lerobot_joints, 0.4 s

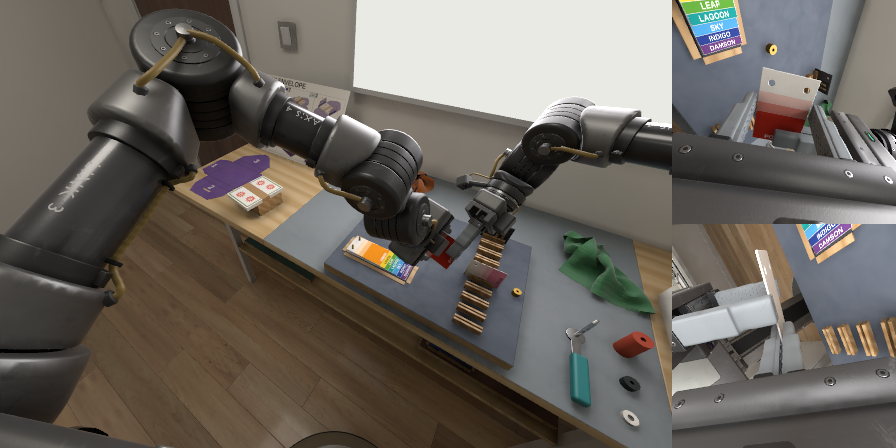R joints 107 30 -114 84 -65 61 -75, 493 -170 959, -51 51 -70, 49 -49 -72, 1. L joints 112 -3 -108 108 -47 -25 64, 513 -134 960, 49 -49 -72, 51 -51 70, 60. Torso joints 650. Base. Camera 132 12 1351, 71 11 -69, 15 -99 0
{"right_j1.pos": 106.6, "right_j2.pos": 30.4, "right_j3.pos": -113.7, "right_j4.pos": 84.0, "right_j5.pos": -65.2, "right_j6.pos": 60.9, "right_j7.pos": -75.1, "right_grip.pos": 1, "left_j1.pos": 112.1, "left_j2.pos": -2.6, "left_j3.pos": -108.4, "left_j4.pos": 108.4, "left_j5.pos": -46.6, "left_j6.pos": -25.3, "left_j7.pos": 64.2, "left_grip.pos": 55, "t1.pos": 650.4, "forward.pos": 0.0, "left.pos": 0.0, "turn_left.pos": 0.0}

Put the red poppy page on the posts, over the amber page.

{"right_j1.pos": 106.6, "right_j2.pos": 30.5, "right_j3.pos": -113.8, "right_j4.pos": 84.0, "right_j5.pos": -65.2, "right_j6.pos": 61.0, "right_j7.pos": -75.2, "right_grip.pos": 16, "left_j1.pos": 112.0, "left_j2.pos": -2.5, "left_j3.pos": -108.4, "left_j4.pos": 108.3, "left_j5.pos": -46.5, "left_j6.pos": -25.2, "left_j7.pos": 64.1, "left_grip.pos": 48, "t1.pos": 650.4, "forward.pos": 0.1, "left.pos": 0.0, "turn_left.pos": 0.0}
